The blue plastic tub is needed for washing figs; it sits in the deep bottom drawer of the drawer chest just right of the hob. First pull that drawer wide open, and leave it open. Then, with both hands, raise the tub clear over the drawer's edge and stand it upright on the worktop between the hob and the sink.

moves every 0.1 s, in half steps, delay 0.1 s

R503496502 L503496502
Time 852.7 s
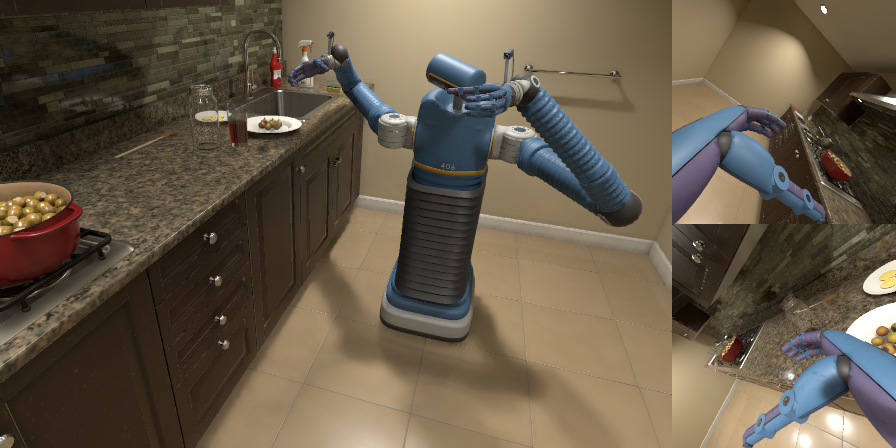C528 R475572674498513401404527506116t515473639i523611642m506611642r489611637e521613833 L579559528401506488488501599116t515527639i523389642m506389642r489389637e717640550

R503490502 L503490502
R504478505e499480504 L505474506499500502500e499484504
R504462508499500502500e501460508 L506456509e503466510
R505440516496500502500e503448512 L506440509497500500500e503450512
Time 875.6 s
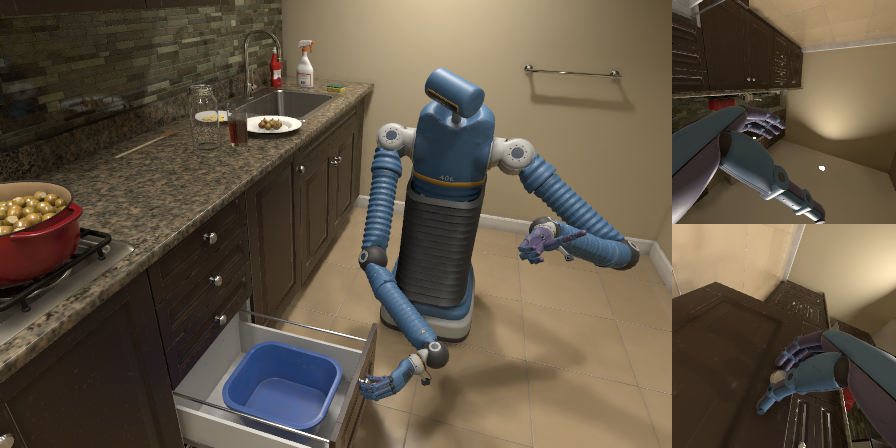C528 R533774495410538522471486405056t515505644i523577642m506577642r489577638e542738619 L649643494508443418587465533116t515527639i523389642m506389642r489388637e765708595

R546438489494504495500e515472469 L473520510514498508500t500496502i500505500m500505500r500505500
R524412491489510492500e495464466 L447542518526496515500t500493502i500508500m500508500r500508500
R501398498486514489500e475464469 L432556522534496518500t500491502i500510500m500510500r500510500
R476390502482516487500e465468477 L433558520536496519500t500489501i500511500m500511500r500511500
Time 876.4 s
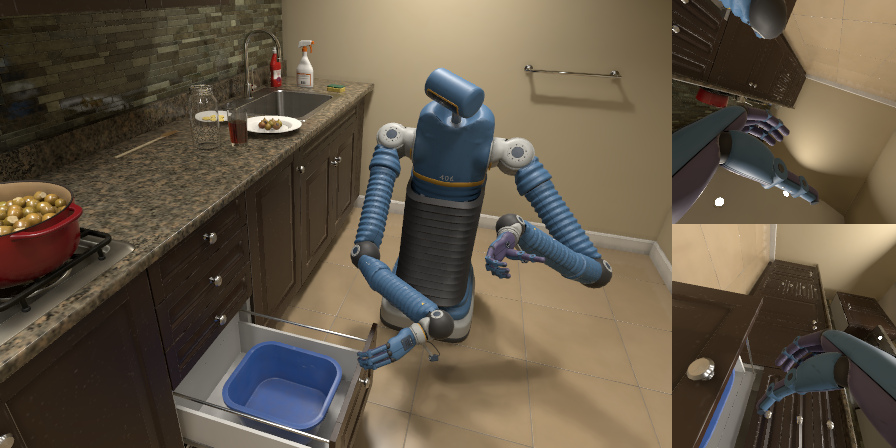C528 R530743494421555526454475415056t515505644i523577642m506577642r489577638e534729613 L629664499521480404592472526083t515508645i523410642m506410642r490409637e741723587

R460486507473522483500 L429556519536496519500t499495499i500511500m500511500r500511500
R455488507473522483500 L426556520535496516500i500510500m500506500r500510500
R441492509474522481500 L422556522535494516500t500498498i500505500m500505500r500505500
R430494510474522481500e480500507 L418556524536494519500t501495498i500503500m500504500r500503500
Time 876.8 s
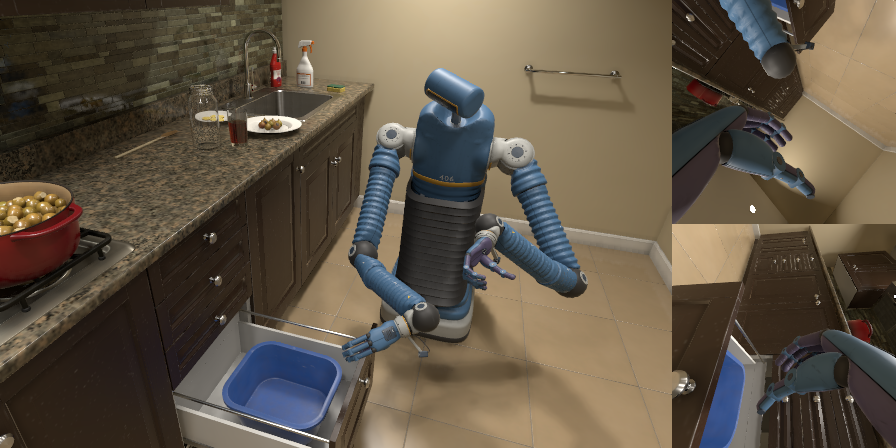C528 R521742495434570527437468429056t515505644i523577642m506577642r489577638e532729614 L614679502525508404595478523065t514503644i523423642m506421642r490422637e721733585

R423494513473522483500 L412556524536496519500t500495500
R420494513473524483500 L411554523534496518500t500495501
R419494515474522481500 L408552524531496515500t500495501
R419494512474522481500 L407552525528496513500t500498501i500502500
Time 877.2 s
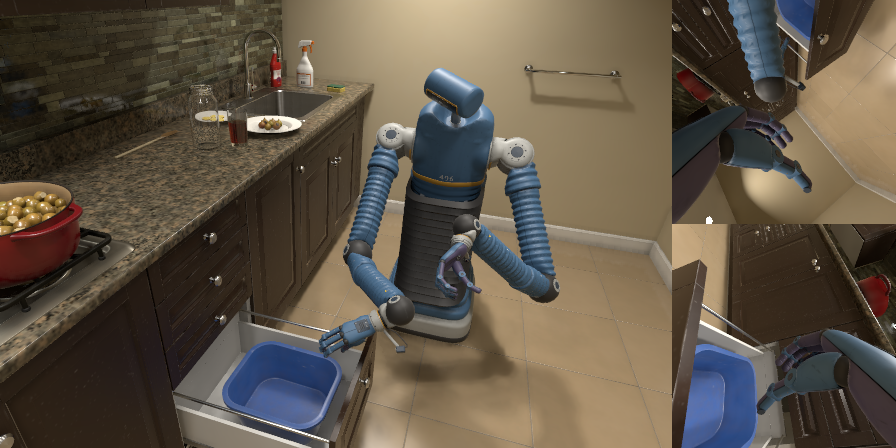C528 R505742497449583522422466447056t515505644i523577642m506577642r489577638e527730617 L596693507526535410597486522056t515496643i523425642m506425642r490424637e699741586

R418496514474522481500 L407552525525498513500t500493501i500505499m500502499
R419496515473522483500 L407550525525498513500t500498500i500499500m500499500e428508509
R419496515473522483500 L405548527525498513500t500497500i500501500m500501500e457480478
R422496514473522483500 L404546526523496512500t500501499i500497500m500499500e466468465
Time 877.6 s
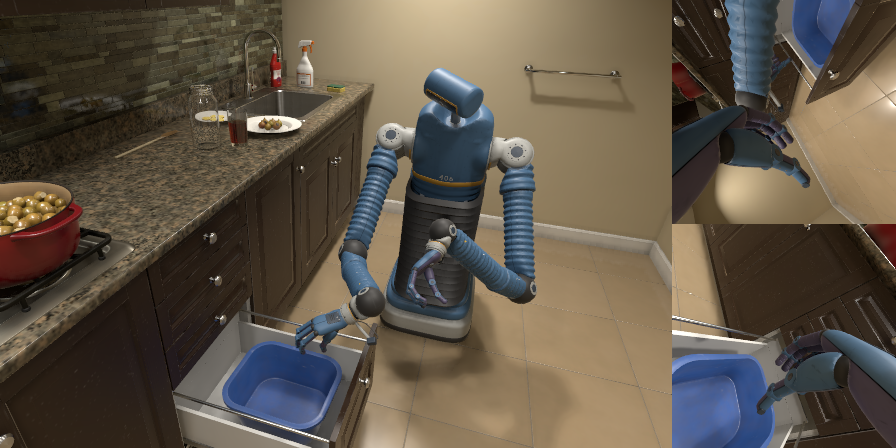C528 R489743499465593512411470467056t515505644i523577642m506577642r489577638e522732620 L576705512523554419597491522050t515491644i523427642m506426642r490424637e680745589

R424496516474522481500 L405548524523496512500i500499500e470462460
R426498515474522481500 L404546526523498512500t500501500m500499500e470460460
R432496514473524483500 L407542525523498512500e454476481
R440500513473522483500 L407544525523498512500e433500510
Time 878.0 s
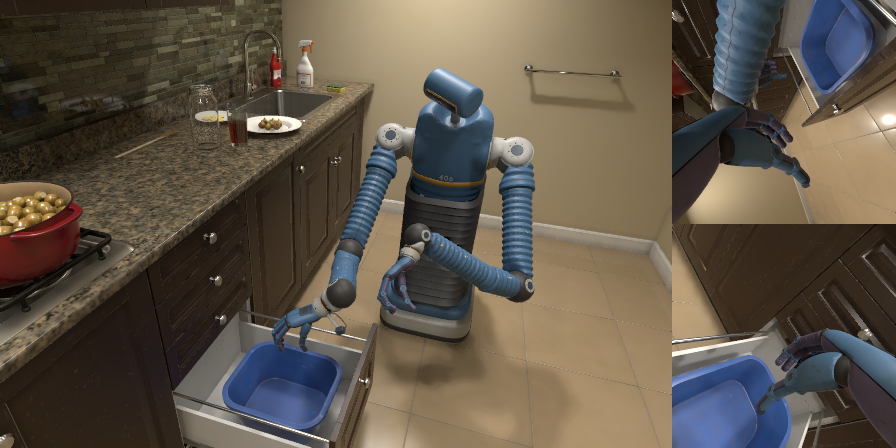C528 R473743500480598499403480487056t515505644i523577642m506577642r489577638e518732622 L555716517520568429597495524052t515492644i523425642m506425642r490424637e672737580

R446502512473522483500 L404546526523500512500
R449502512474522481500e492502507 L405544524522498514500
R453502513474522481500e492502507 L409544525524498515500
R449508515475522484500e479502515 L412546524526498515500
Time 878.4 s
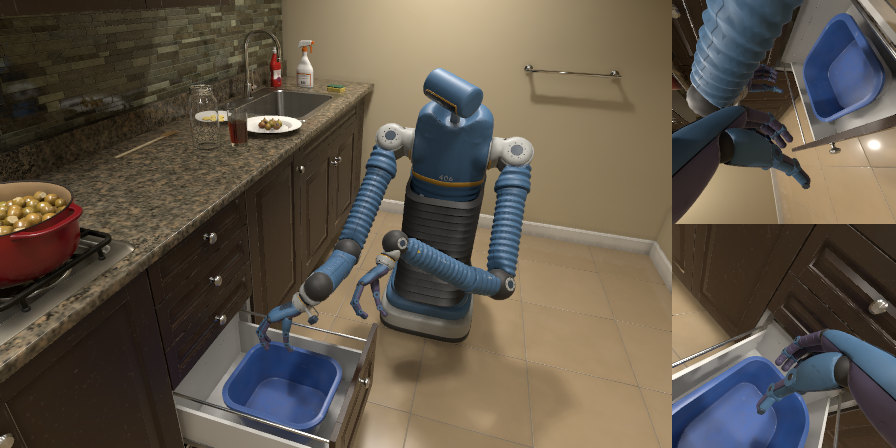C528 R462745502492598482400493506056t515505644i523577642m506577642r489577638e517734625 L534728523515580442597500526052t515492644i523425642m506425642r490424637e657737584

R434524516478520486500e461500523 L420554520526498515500e447498518
R413540520482516487500e457498525 L427560518522498514500e466490502
R416562522484514488500e472504524 L438574516511498508500e486486492
R428580524481514489500 L448590516e492492494
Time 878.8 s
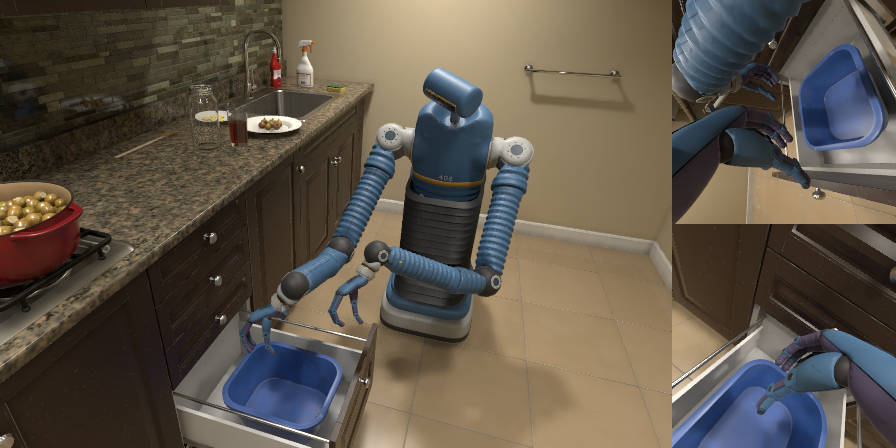C528 R447752504500595469402506519056t515505644i523577642m506577642r489577638e510734629 L517741528508590457596504528052t515492644i523425642m506425642r490424637e645737587

R442588522478518486500 L464600511500500503500e498502503
R446588522478520486500 L477606508e507502498
R445584521486514489500 L488608503e509506502
R439578522 L494604501e504514515
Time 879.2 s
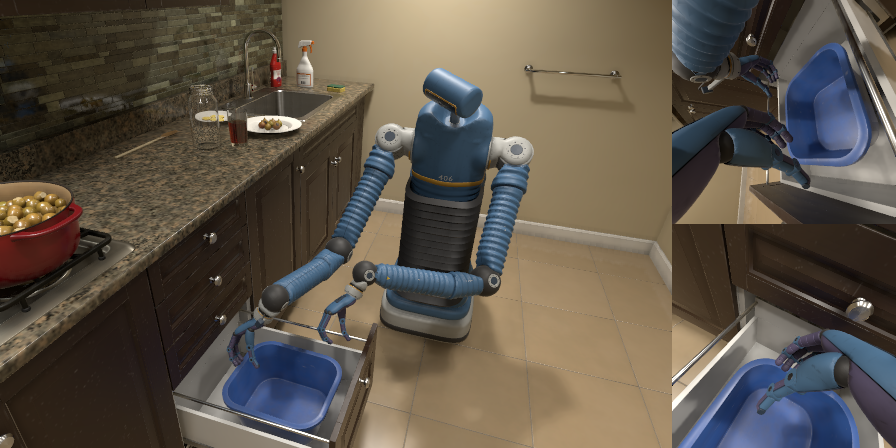C528 R435771507505589455407520530056t515505644i523577642m506577642r489577638e508738634 L509763530508590458596505528052t515492644i523425642m506425642r490424637e644736587

R442562522 L499590502
R454546518499500502500 L499568502
R468530513 L500548503
R477518511 L500532503
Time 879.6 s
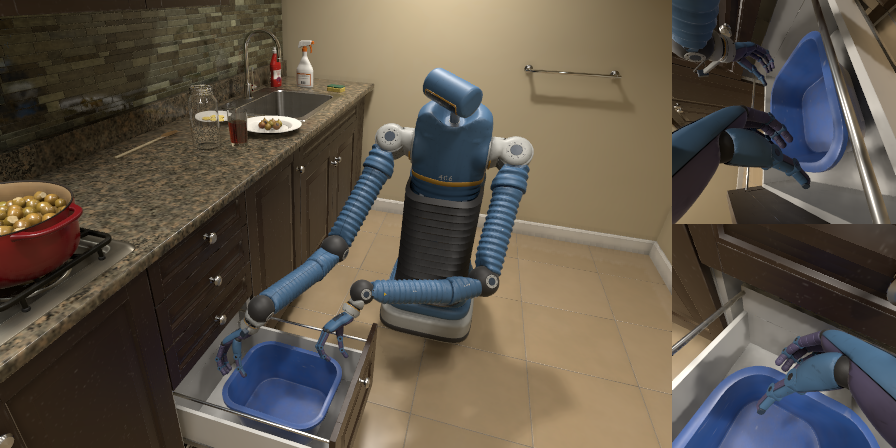C528 R423784511506589454407522530056t515505644i523577642m506577642r489577638e504737637 L508781530508591458596505528052t515492644i523425642m506425642r490424637e645739590

R488504506 L500512500
hold
L502496501
hold
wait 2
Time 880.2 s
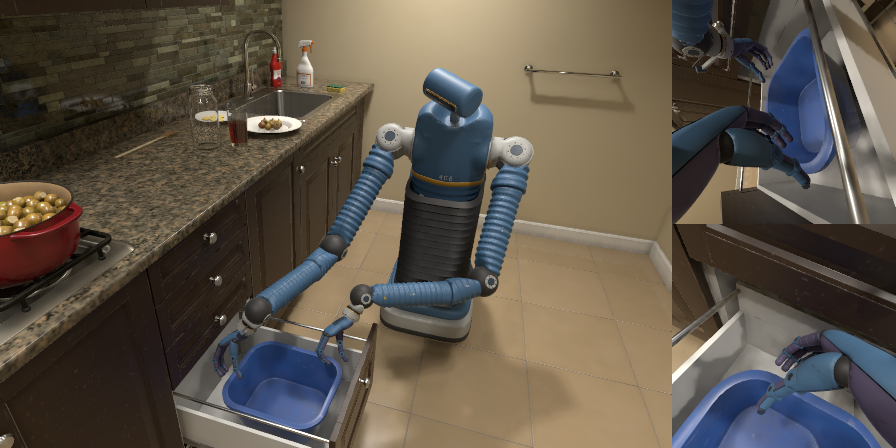C528 R421786512505589454407521530056t515505644i523577642m506577642r489577638e503736637 L508784530507591458596505528052t515492644i523425642m506425642r490424637e645740592

hold
L503494500
R503492500
L503494500
R500494500
hold
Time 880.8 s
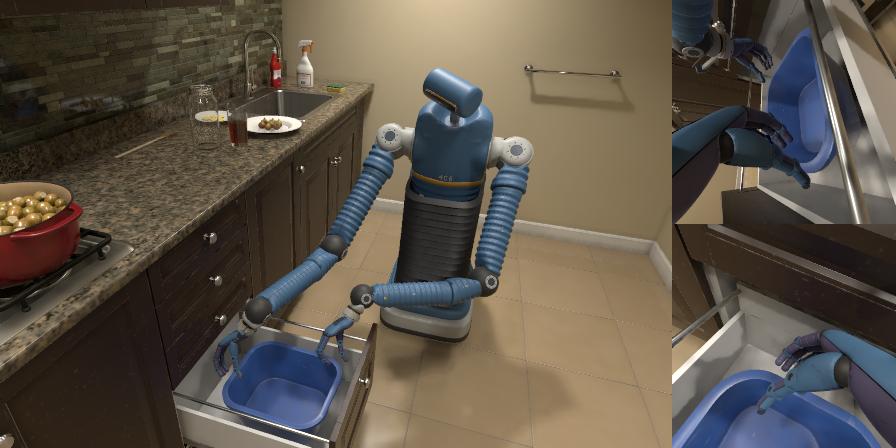C528 R421786512505589454407521530056t515505644i523577642m506577642r489577638e503736637 L508784530507590458596505528052t515492644i523425642m506425642r490424637e645740592

hold
R503530510 L507528510
R502562517t500501500i500498500m500498500r500498500 L511556518500498500500
R504572515502498501500t500505501i500495500m500495500r500495500 L511566516
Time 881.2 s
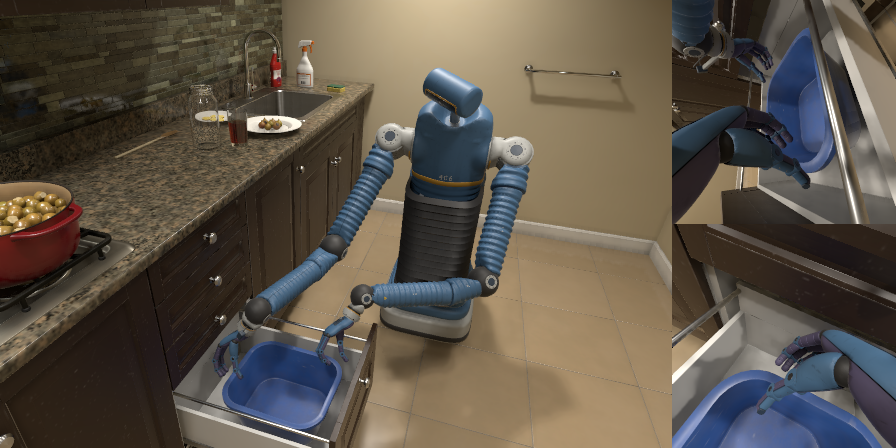C528 R421788512505588454407521530056t515505644i523577642m506577642r489577638e503736637 L509786530507590458596505528052t515492644i523425642m506425642r490424637e645741592

R501548506i500495500m500495500r500495500 L504546505t500499500i500501500m500501500r500502500e496508509
R502530501t500505500i500495500m500495500r500495500 L502532501t500496500i500505500m500505500r500505500e494496498
R500522503t500503500i500495500m500495500r500495500 L502524501r500505500e495492494
R502510501t499504500i500495500m500495500r500495500 L502510501t500495500i500505500m500505500r500505500e495494494
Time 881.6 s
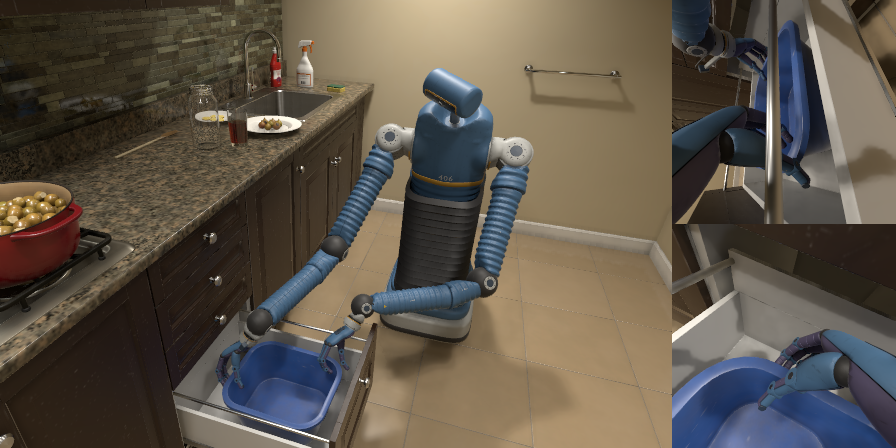C528 R421801514505589454407520529046t515510644i523571642m506571642r489572638e504738638 L510798532508590458596505529050t515491644i523427642m506426642r490426637e646744595

Rt499505500i500495500m500495500r500495500 Lt500495500i500505500m500505500r500505500
R502496501t500505500i500495500m500495500r500495500 Lt500501500i500505500r500505500
Rt500505500i500495500m500495500r500495500 Lt500502500i500505500m500505500r500505500
Rt500505500i500495500m500495500r500495500 Li500505500m500505500r500501500
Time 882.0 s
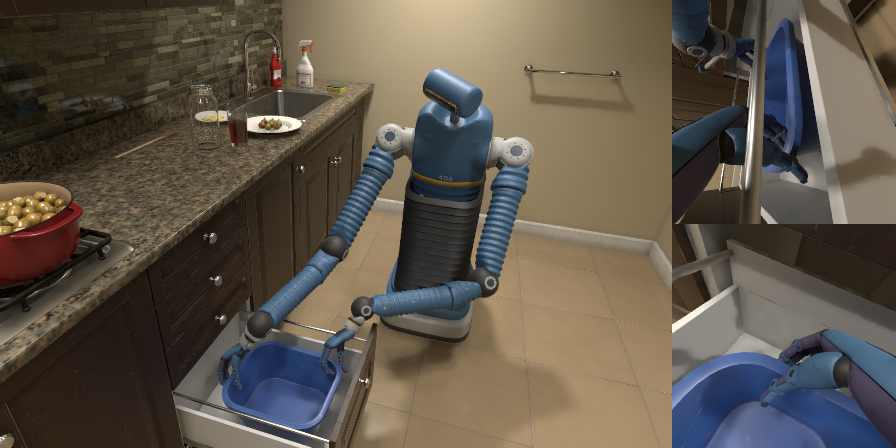C528 R421803514505589454407520529034t515516644i523565642m506565642r489566638e504738638 L510800533508591458596505529038t515486644i523434642m506433642r490433638e646743594

Rt500505500i500495500m500495500r500495500 Li500505500
Rt500499500i500495500m500495500r500495500 Li500505500m500499500r500499500
Ri500495500m500494500r500495500 Lt500493501i500503499m500502499r500501500
Ri500495500m500494500r500495500 Lt501480501i499509496m500506497r500503499
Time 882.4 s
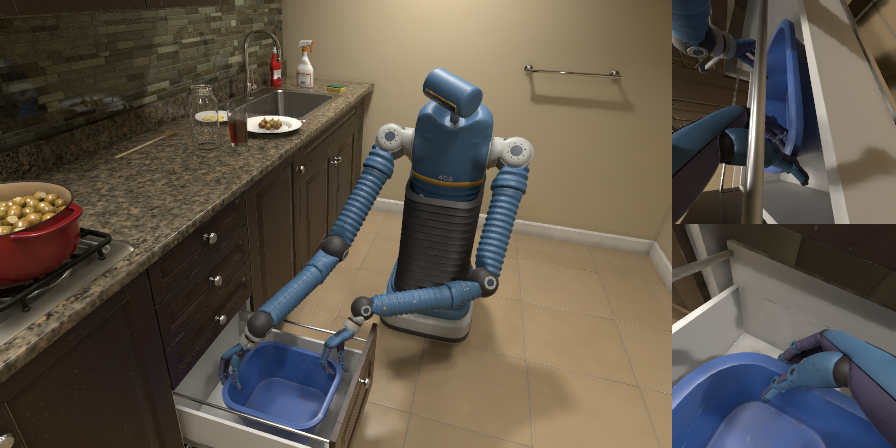C528 R421803514505589454407520529024t515519644i523558642m506558642r489559638e504738638 L510800532507591458596505529037t515488644i523438643m506435642r490433638e646743594

Ri500494500m500494500r500495500 Lt502467500i498515494m500510497r500505499
Ri500494500m500494500r500495500 Li497516494m500510497
Ri500494500m500494500r500495500 Lt502472499i497517494r500505498
Ri500499500m500494500r500495500 Lt502473498i497518493m499512496r500507498
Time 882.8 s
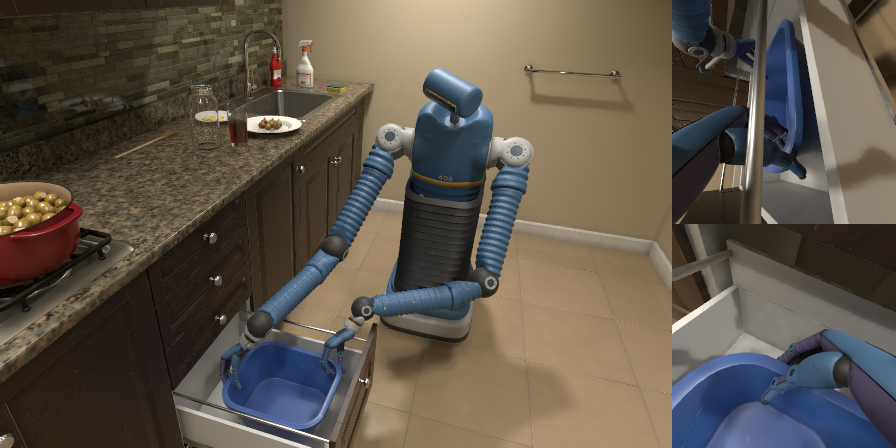C528 R421803514505589454407520529019t515517644i523552643m506551643r489553638e504738638 L510800532507590458596506528027t514479646i523439642m506436642r490434638e646743594

Rt500513501i499494497m500498498r500494500
Rt501527500i497488494m500495496 Lr500506498
R504486498t502537497i496483491m499492494r500495497 L504486498
R508468496r501493496 L509470494
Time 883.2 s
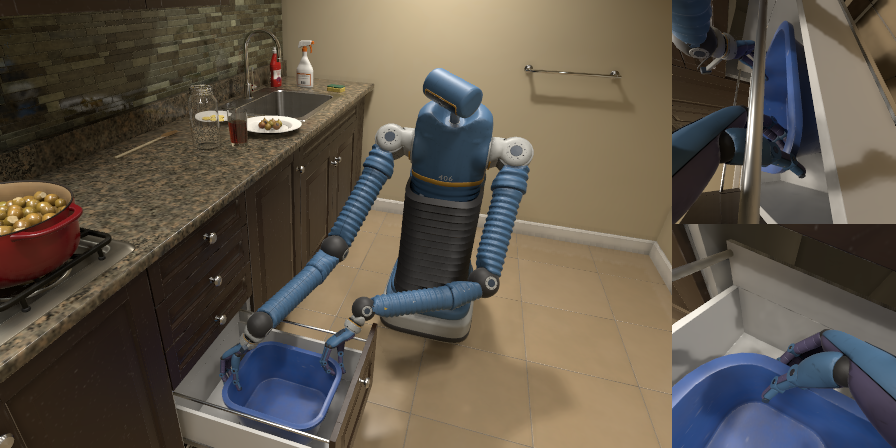C528 R421803514505589454407520529012t515522645i523549642m506549642r489548638e504738638 L510800533506590458596506528026t514478646i522439642m506436642r489435637e647743594

R513442492i496482491m499489494r501492496 L514448491
R518420489 L521428488
R524406488i498482492 L524412488
R527392487 L528402489501496496500
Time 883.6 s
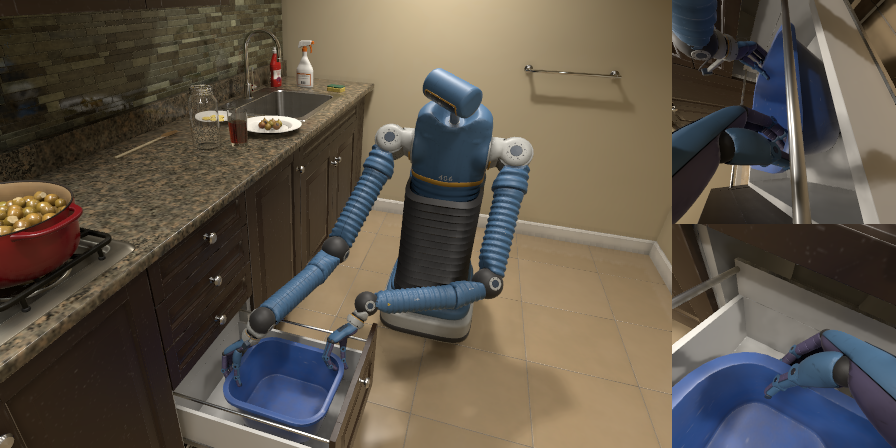C528 R424794512504589455406519530007t513527646i519549641m505549642r489548638e506739638 L512791531506590458596507527026t514478646i522439642m506436642r489435637e650742591

R527386490e498490489 L527394490e512474467
R524382491e494488488 L527390490e509470464
R522382494t501530496i495484492m500490495 L524388491e505468466
R519382494 L522390494e498468469
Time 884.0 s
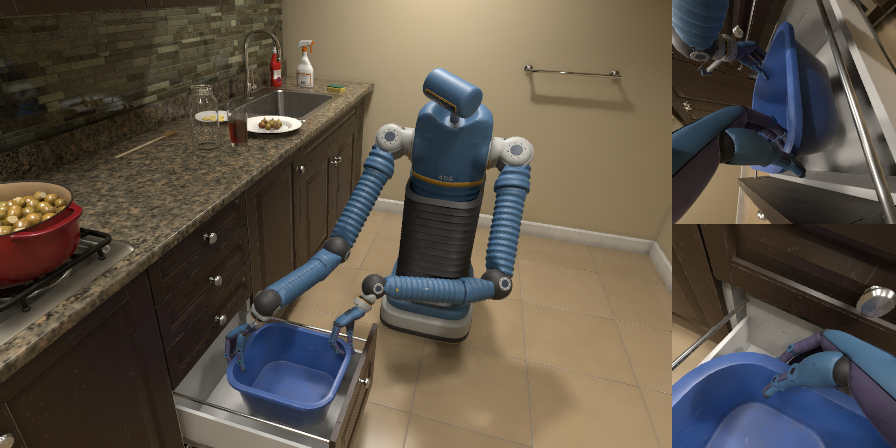C528 R429773510503589455407519530008t516525646i524548641m506548642r490548638e506738636 L518770529506590457596506527026t514478646i522439642m505436642r489435637e655738585

R515380496 L518386493e491466468
R512380497 L512388497e485464469
R508382499 L510386497e480462470
R506378499 L507384498e475458469
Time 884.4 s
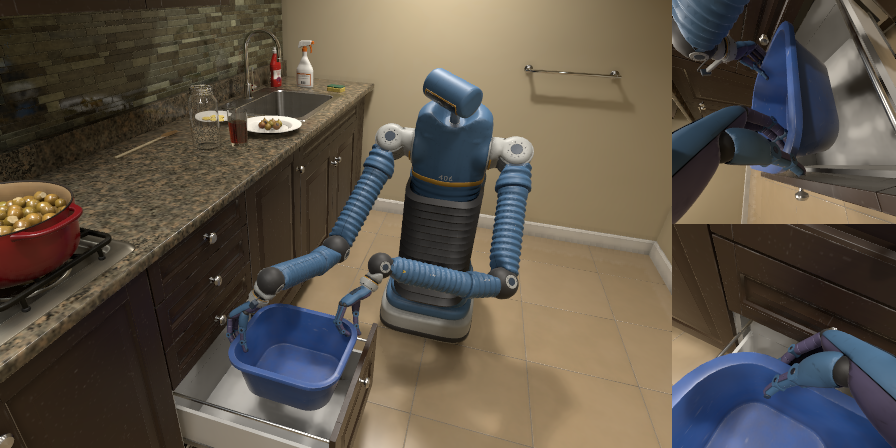C528 R433750509503589455407519530007t515526646i522548641m507548642r490548638e505734633 L521747528506590457596506527026t514478646i522439642m505436642r489435637e657731578

R504378501 L504384501e473454470
R502380501498498496500 L504386501
R502402501 L503408500
R500446503 L502452501
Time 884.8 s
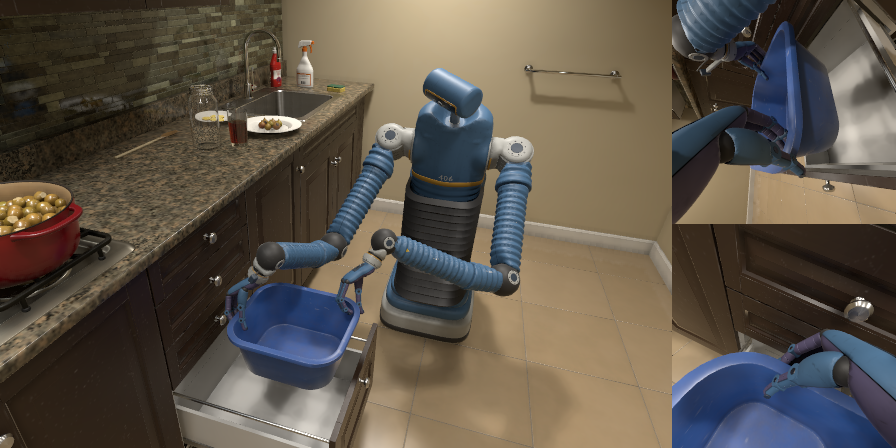C528 R434727508504589455406519530007t515526646i522548641m507548642r490548638e502727627 L522724527506590457596506527026t514478646i522439642m505436642r489435637e653723571

Ri498485493
Li498517494r500505499
hold
L503492500
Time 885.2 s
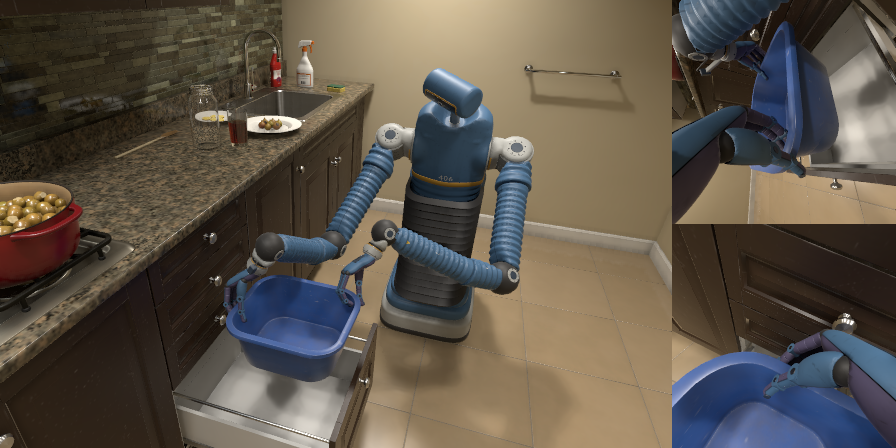C528 R434722508504589455406519530007t515526646i523548641m507548642r490548638e502725626 L522719527507590458596506528026t514478646i522439642m505436642r489435637e652720570

R502484501 L503490500
R502476501e508484493 L503482500e490488507
R502466501e513472492 L503472500e489478512
R500456503496498499500t500529496i496486494r500492496e516460495 L503462500e490468513
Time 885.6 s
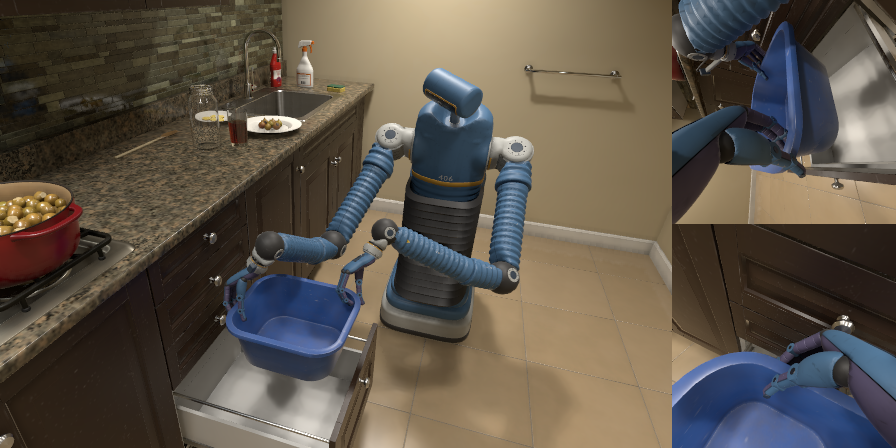C528 R434720508504589455407520530007t515526646i524548641m507548642r490548638e502724625 L522717527507590458596506528026t514478646i522438642m505436642r489435637e652720570

R500456503e514456498 L502462501500496497500e492462514
R500454503e514448498 L502460501e494456515
R500448503e514440495 L502454501e494450515
R500440503e514436495 L503446500e492444514
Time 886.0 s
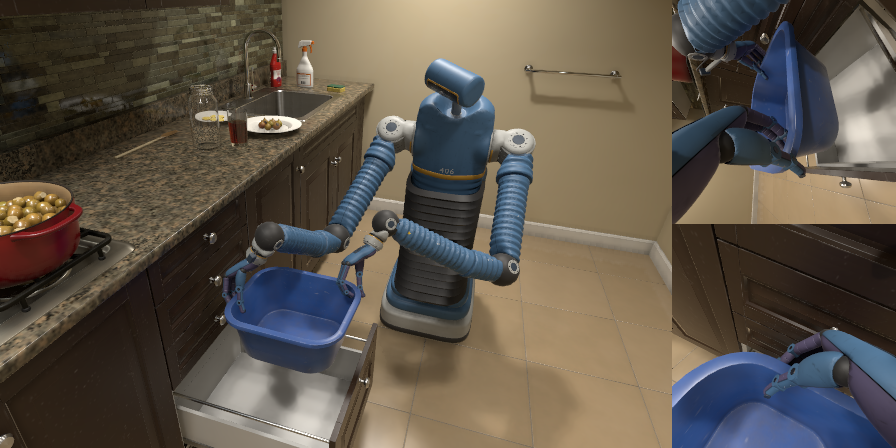C528 R433712508504589454406519529007t514527646i523549642m507548642r489548638e505715624 L522709527507590457596506528026t514478646i522438642m505436642r489435638e651712573

R502438501e512434494 L502444501501496498500e492444514
R502444501e510436497 L503448500e493446512
R502448504r501491495e508440499 L504454501e493448512
R502450504e510442500 L503456500e493448512
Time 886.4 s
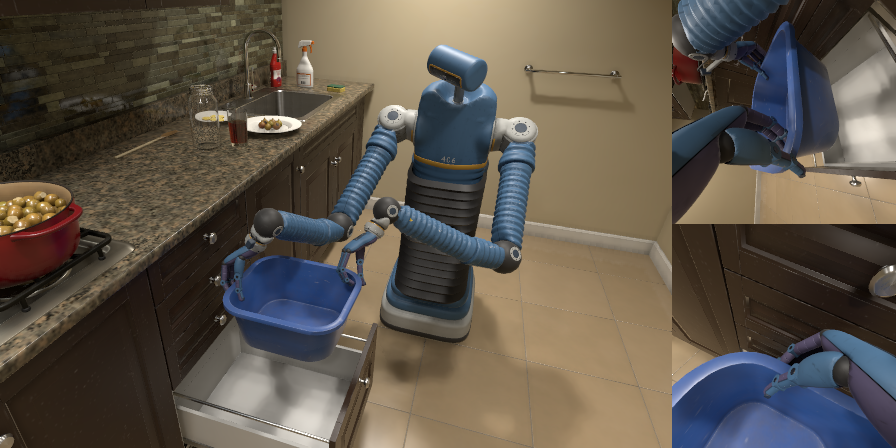C528 R433700508504588454406519529007t514527646i523549642m507548642r489548638e508702624 L522698527506590457596507528026t514478646i522439642m505436642r489435638e651700575

R500448503e508440499 L502454501e492448511
R500452503e507442500 L502456501e493448512
R503452502e506442502 L504456501e493448512
R503450502e506440499 L504456501e493448512
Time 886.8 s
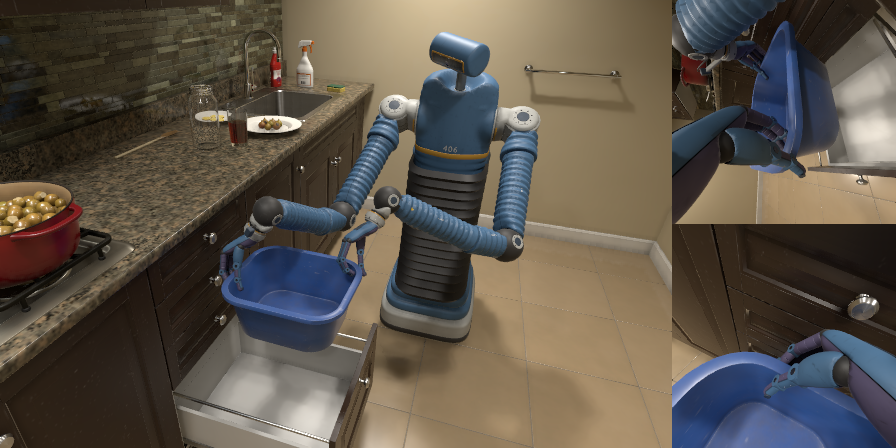C528 R433691508504589454406519529007t514527646i523549642m507548642r489548638e510691625 L522689527506590457596507528026t514478646i522439642m505436642r489435638e651690577

R502450504e506440499 L503456500t501475497i499516494m500511495e493448510
R500454503e504442501 L502458501e493450510
R500450503e504440498 L502456501e490450510
R500448503m499491496e504440498 L503452500e490448510
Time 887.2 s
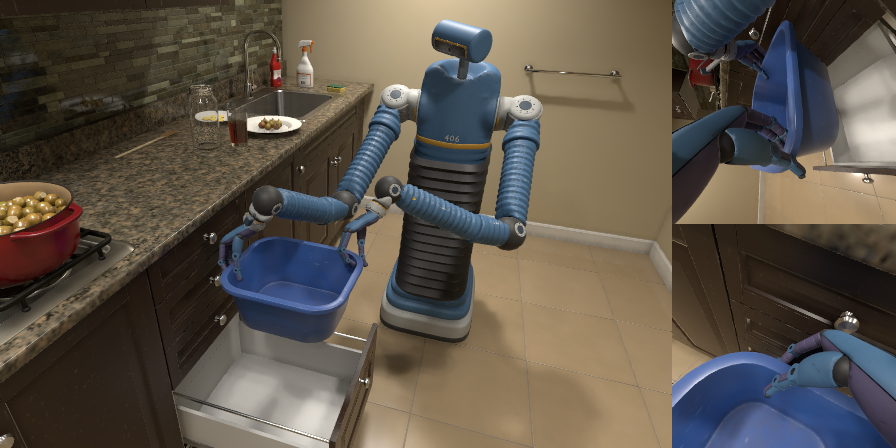C528 R433683508504589454406519529007t514527646i523549642m507548642r489548638e511680625 L522681527506590457596507528027t514479646i523439642m506436642r489434638e652680579

R502450504e503442500 L504454501e491448508
R502454504i497487495e503444500 L503458502t502474498m500511496e491450508
R502454504e503444500 L503458502e491452508
R502448501e502440497 L503452500e490448507
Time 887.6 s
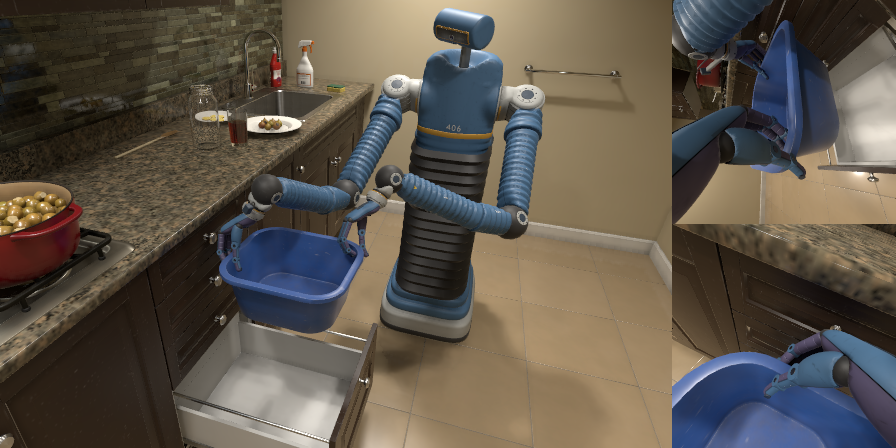C528 R433675508504589454406519529007t514527646i522549642m506548642r489548638e513669626 L522672527506590457596507528028t514480645i523439642m506436642r489434638e652670581

R503448502e502440497 L503454500e490448507
R502450504e501442498 L503456502e490450507
R502454504e501444498 L503458502e490452507
R502452504e502442497 L502456501e490452507
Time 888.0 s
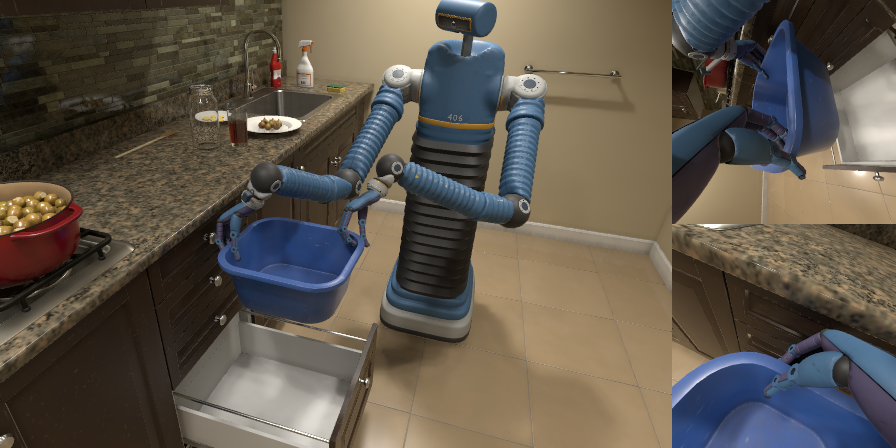C528 R433666508504589454406519529007t514527646i522549642m506549642r489548638e514658626 L522663527506590457596507528028t514480645i524439642m506436642r489434638e652660583

R502450504e502440497 L502454501e490450507
R503448502e501438496 L503452502e488448506
R503450502e500440497 L503454502e488450506
R502450504e501440496 L503454502e487450508
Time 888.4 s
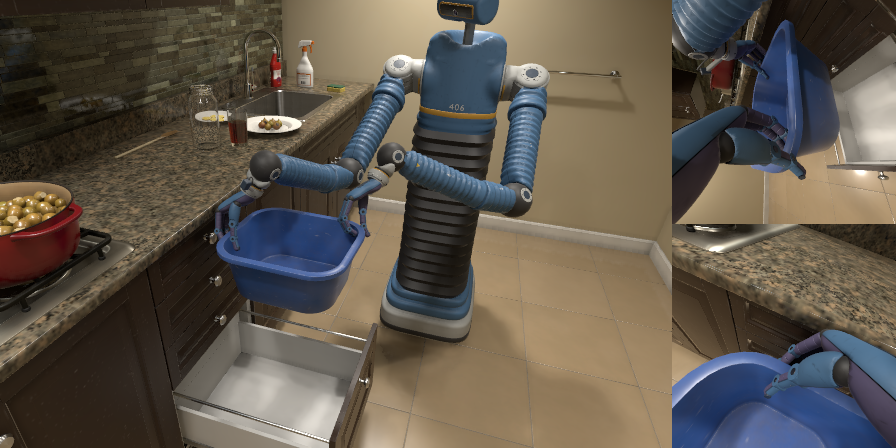C528 R433657508504589454406519529007t514527646i522549642m506549642r489548638e515648626 L522655527506590457596507528028t514480645i524439642m506436642r489434638e652650584

R502450504e501440496 L502454501502498497500t503474499i497515495e487450508
R502448504e499438494 L503452500e486448505
R502450504500500497500e498440496 L503454502e488450506
R502450504e499440494 L503454502e488450506
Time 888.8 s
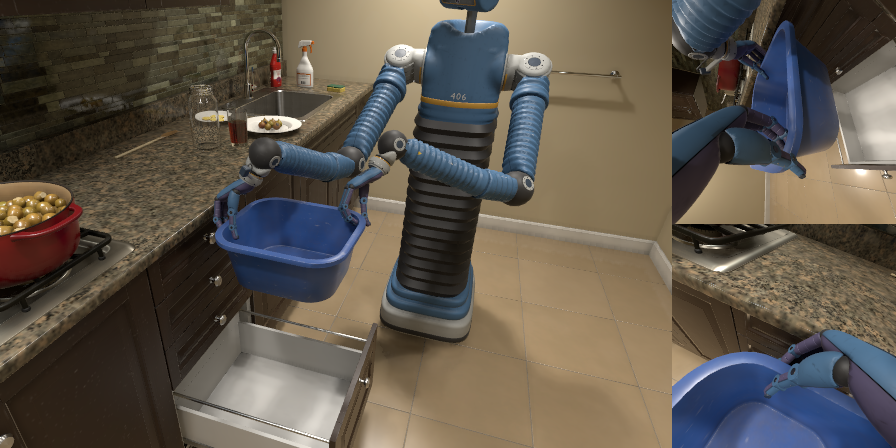C528 R433648508504589454406519529007t514527646i522549642m506549642r489548638e516637627 L522646527506590457596506528027t514478646i523438642m506436642r489434638e652641586

R502448504e499440494 L503454502e488450506
R502450504e499440494 L502454501e486450505
R502450504e499440494 L502454501e485452506
R502450504e499440494 L503454502e485452506
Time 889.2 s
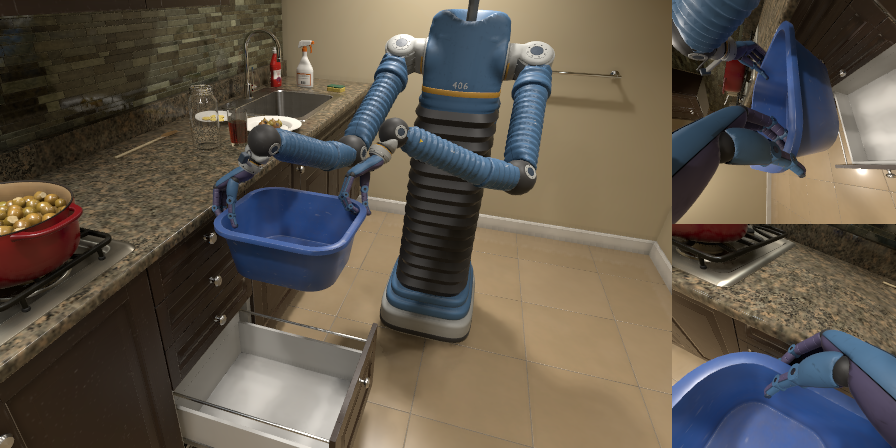C528 R433640508504589454406519529007t514527646i522549642m506549642r489548638e516627627 L522637527506590457596506528026t514478646i523438642m506436642r489434638e652631587

R503450502e499440494 L503454502e486452505
R502452504e499442494 L504456501e486452505
R502458504e499444494 L504462501e487456508
R502464504e499450494 L504468501e487462508
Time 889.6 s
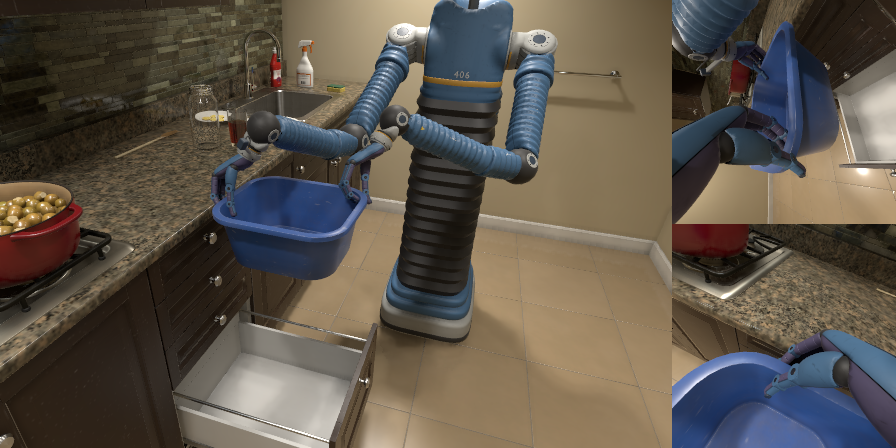C528 R433631508504589454406519529007t514527646i522549642m506548642r489548638e517617627 L522628527506590457596506528026t514478646i523438642m506436642r489434638e652623588

R502470504e499460494 L504476501e486472505
R502478504e498474493 L504482501e485484504
Ri499487495e499484492
hold
